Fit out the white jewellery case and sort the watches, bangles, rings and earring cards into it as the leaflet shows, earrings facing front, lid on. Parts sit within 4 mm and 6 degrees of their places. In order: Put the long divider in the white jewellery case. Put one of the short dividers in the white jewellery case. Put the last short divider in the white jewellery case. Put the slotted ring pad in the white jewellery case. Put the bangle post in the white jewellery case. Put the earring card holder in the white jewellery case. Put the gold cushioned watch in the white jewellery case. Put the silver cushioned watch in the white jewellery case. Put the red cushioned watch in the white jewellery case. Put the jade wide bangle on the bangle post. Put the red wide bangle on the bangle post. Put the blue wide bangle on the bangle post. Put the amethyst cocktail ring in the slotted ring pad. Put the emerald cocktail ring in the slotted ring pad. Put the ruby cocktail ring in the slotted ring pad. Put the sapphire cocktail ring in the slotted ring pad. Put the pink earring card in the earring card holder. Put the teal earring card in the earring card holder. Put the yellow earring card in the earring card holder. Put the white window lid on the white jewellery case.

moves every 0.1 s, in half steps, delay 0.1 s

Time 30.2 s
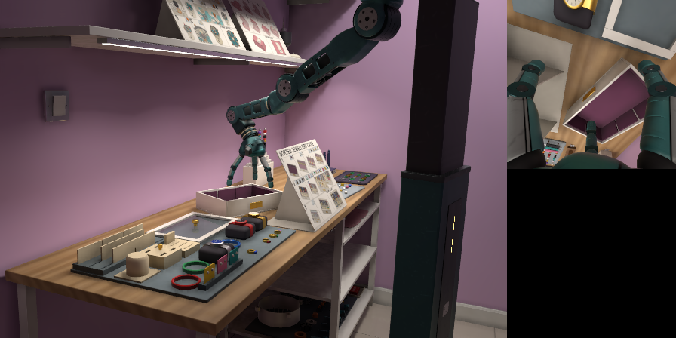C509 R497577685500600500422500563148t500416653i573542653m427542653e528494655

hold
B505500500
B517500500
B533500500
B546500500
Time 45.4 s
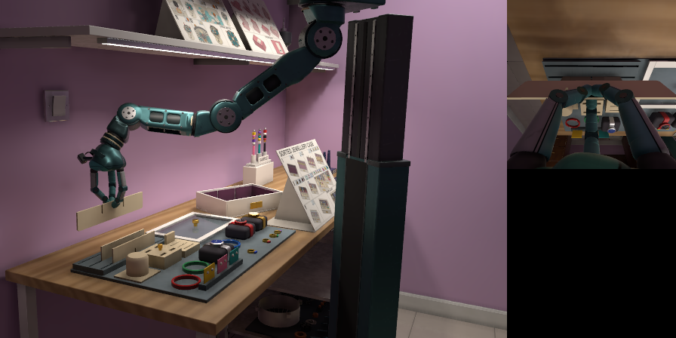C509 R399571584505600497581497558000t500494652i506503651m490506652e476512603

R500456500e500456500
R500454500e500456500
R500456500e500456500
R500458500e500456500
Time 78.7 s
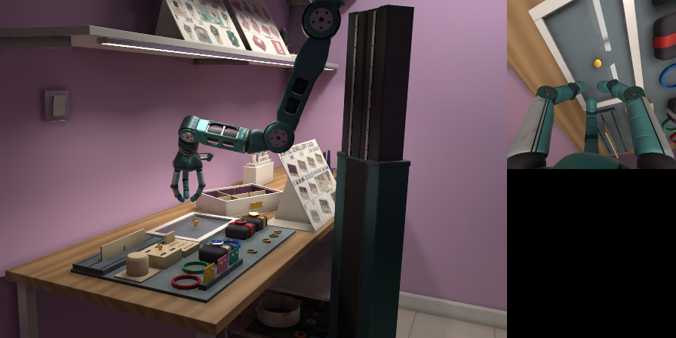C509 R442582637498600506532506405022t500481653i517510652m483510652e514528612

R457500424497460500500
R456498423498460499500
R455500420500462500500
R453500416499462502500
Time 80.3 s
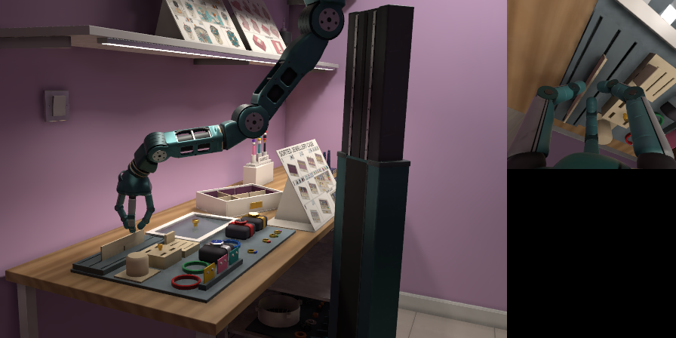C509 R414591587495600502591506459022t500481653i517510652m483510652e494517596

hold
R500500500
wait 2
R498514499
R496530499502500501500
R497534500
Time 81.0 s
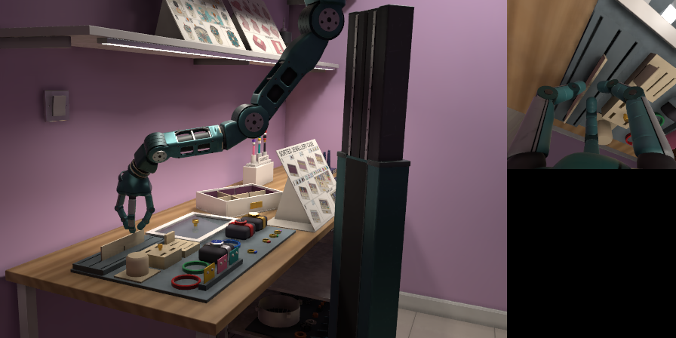C509 R413593587495600502591506459022t500481653i517510652m483510652e492515596

R497528500
R500516500
hold
hold
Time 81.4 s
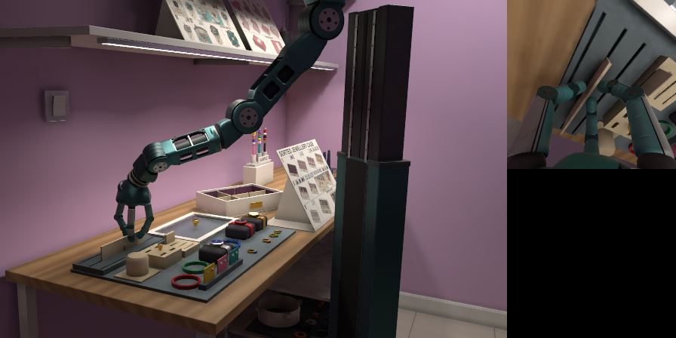C509 R413598587494600503591506459022t500481653i517510652m483510652e490513595

hold
hold
Rt500506500i496498500m504498500
hold
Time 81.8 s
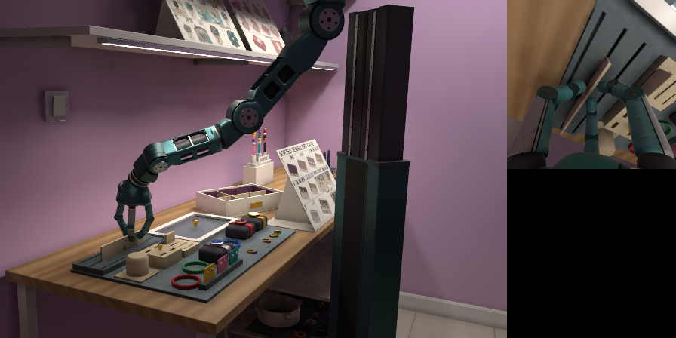C509 R413598587494600503591506459021t500482653i516509653m483510652e490514595

Rt500506500i496497500m504498500
Rt500506500i495497500m504497500
Rt500506500m504497500
Rt500501500i495497500m505497500
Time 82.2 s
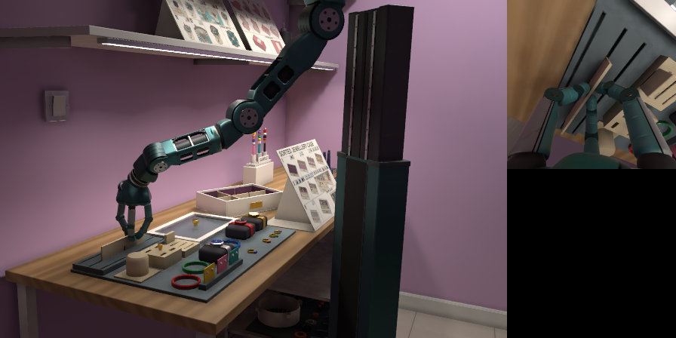C509 R413598587494600503591506459009t500489653i512507653m488507653e490514595

Rt500500499i494497499m500500499
R500502500i494496499m500500499
Rt500504498i498499498m502499499
Rt500510496i492495495m510494496
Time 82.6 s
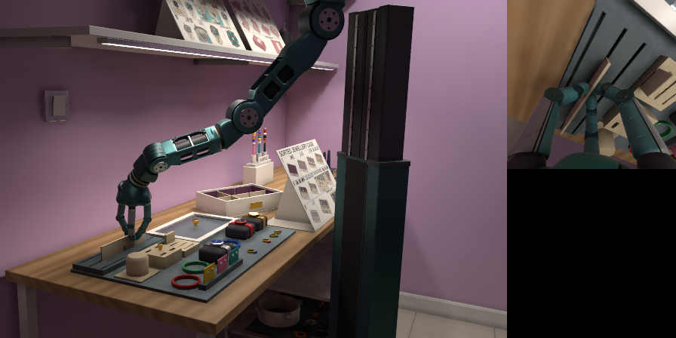C509 R413598587494600503591506459007t500487653i508505653m489506652e490513595

Rt500516493i484491489m517490491
Rt500519490i479488485m520489487
Ri481489486
hold
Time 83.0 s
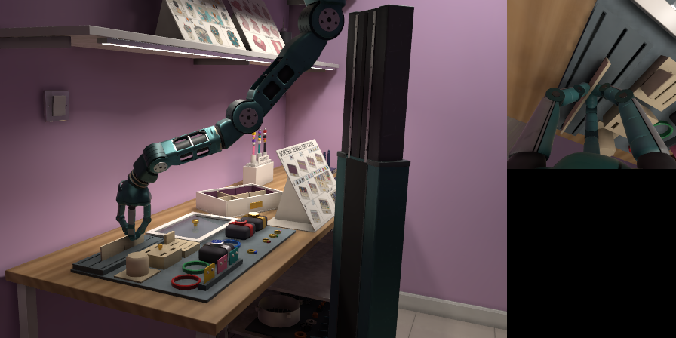C509 R413598587494600503591506459000t500488653i506503652m494504651e490513595

hold
R500482500
R500460500500502500500
R502438504500508500500
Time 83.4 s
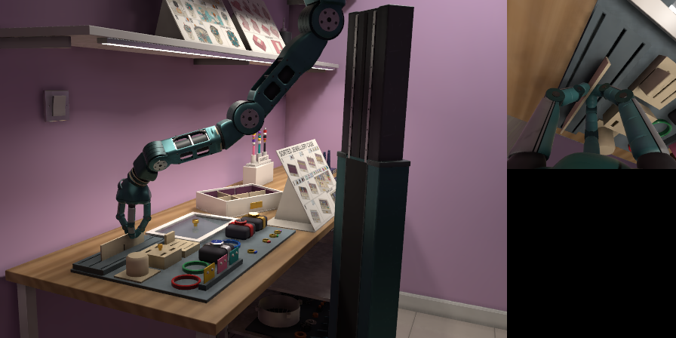C509 R413594587494600503591506458000t500488653i506503651m494503651e492515596

R507424510500516500500
R519418527500522500500
R532424550500528500500
R546448571500530497500
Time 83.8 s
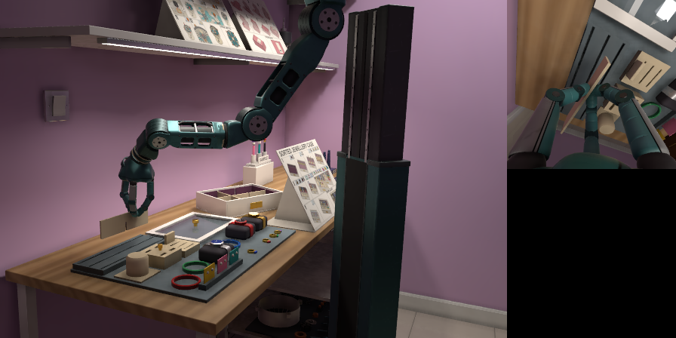C509 R417578593494600503583507445000t500488653i506503651m494503651e499520599

R553472586500532497500
R558490595501534498500
R558498595501536498500
R559500593501538498500
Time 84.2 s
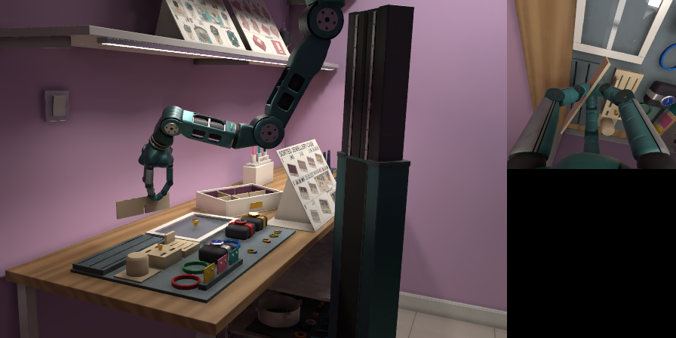C509 R428574611496600504568506427000t500488653i506503651m494503651e508526606

R558500592501538498500
R557500589500538500500
R556500588500538500500
R554500587503538500500
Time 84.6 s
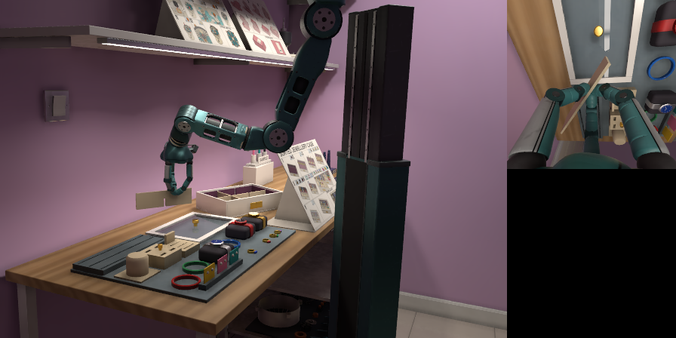C509 R441574630497600505545506411000t500488653i506503651m494503651e516529611

R554500587503538500500
R554500584501538498500
R554500584501538498500
R551500585501538498500
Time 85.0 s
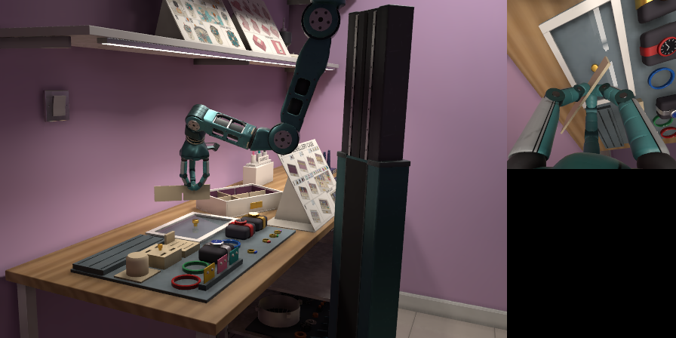C509 R452574648498600506519506402000t500488653i506503651m494503651e520530615

R551500585501538498500
R552500583500538500500
R554500584500538500500
R554500587501538498500
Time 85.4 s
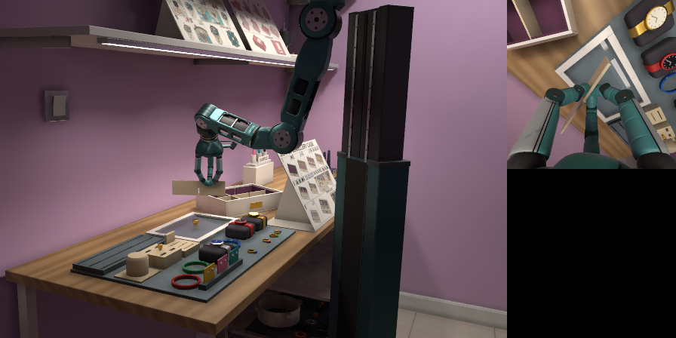C509 R463574666500600505491505401000t500488653i506503651m494503651e521530620

R554498587503538500500
R556498588503538500500
R556500591501538498500
R558500592501538498500
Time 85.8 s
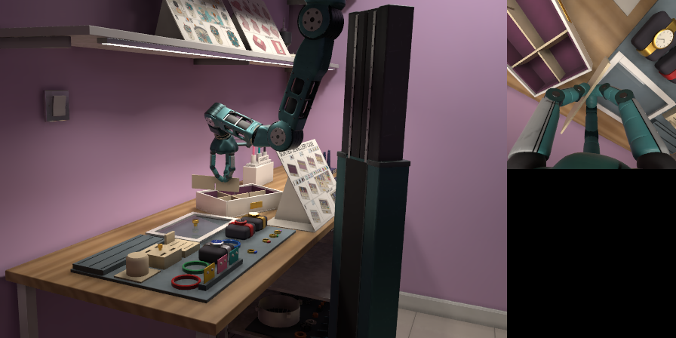C509 R475574685502600506464506407000t500488653i506503651m494503651e520529627

R558498592500536500500
R558498592500536500500
R558500592501534498500
R558500592503532500500
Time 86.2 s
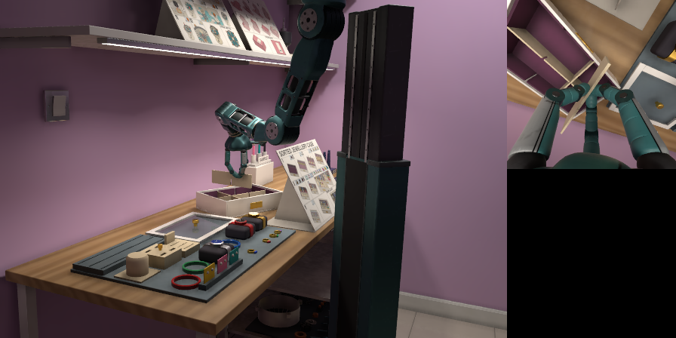C509 R488574704503600504441505420000t500488653i506503651m494503651e518525638

R556500591503530500500
R549508578501526498500
R538520559501520498500
R522534534501514498500
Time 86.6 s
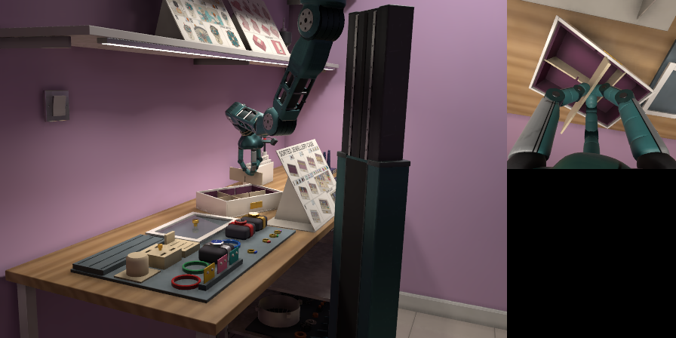C509 R498576721504600504427506432000t500488653i506503651m494503651e517519650

R509540515503510500500
R502526501
R500510497
R498500499500500500500
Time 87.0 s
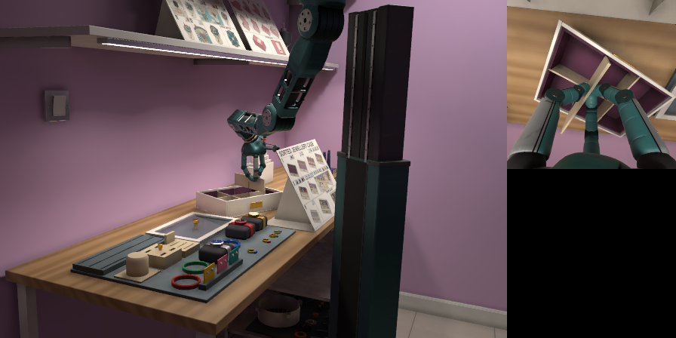C509 R499582723505600505424507436000t500488653i506503651m494503651e517518652

hold
hold
hold
hold
R500500500498500499500
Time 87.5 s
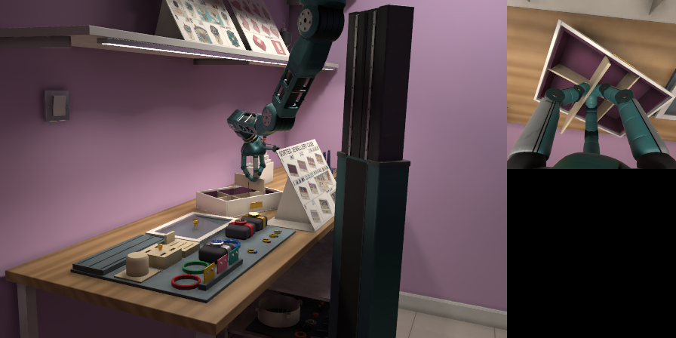C509 R499582723505600504424506436000t500488653i506503651m494503651e517518653

R500498500495500496500
R500498503494502495500
R499500504494502495500
R500506503495500496500
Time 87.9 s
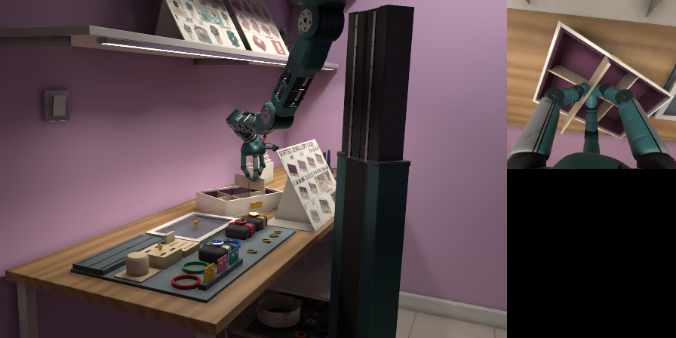C509 R499581723507600501423506436000t500488653i506503651m494503651e515515656

R500508500
R501510498
R498506499
R497504498
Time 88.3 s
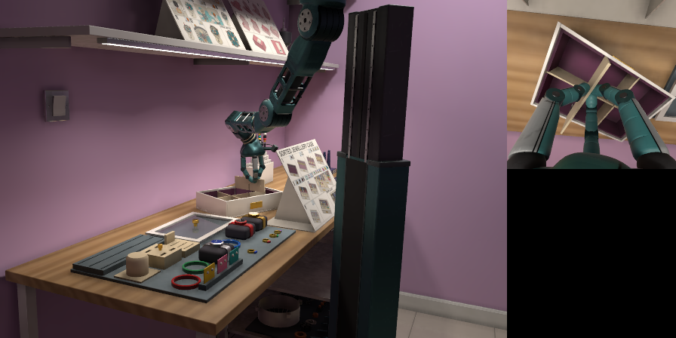C509 R499583723509600499424506436000t500488653i506503651m494503651e514514657

R494504498
R496506499
R498506503
R499506504
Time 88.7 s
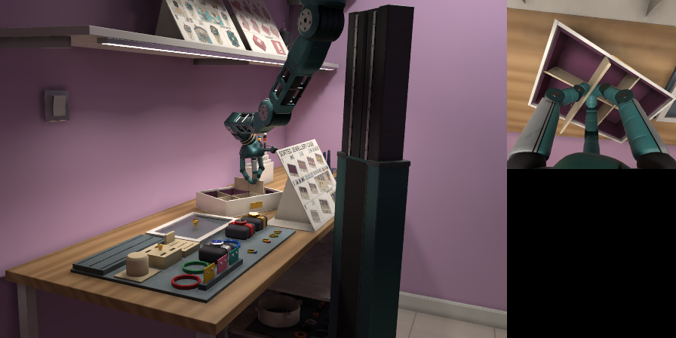C509 R499584723509600499424506436000t500488653i506503651m494503651e514514657

R499506504
R500506503
R502506504502500501500
R502508501503500502500
